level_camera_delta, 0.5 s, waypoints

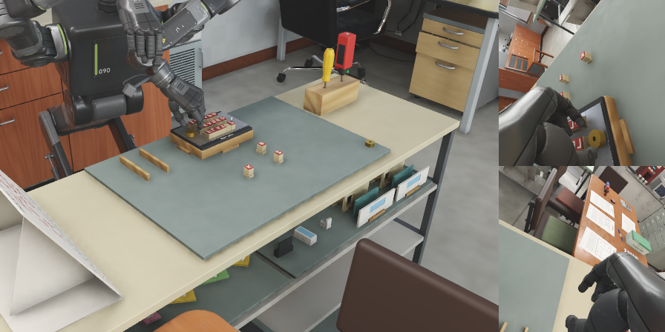R -196 471 1191, 0 100 0, 54 0 -84, 21, tips 15 22 124, 15 72 126, 6 43 74, -10 40 66, -22 39 60. L -123 710 1360, 16 94 30, -89 0 46, 17, tips 15 -25 124, 15 -70 125, 7 -43 74, -10 -40 66, -22 -39 59. Base. Camera 793, 2 52 85, 100 -4 0

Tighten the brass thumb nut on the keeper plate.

R500500500500500500501t500500500i500500500m500500499l500500500 L499517500501465500501t500500500i500501500m500500500r500500500l500500500 B500500500
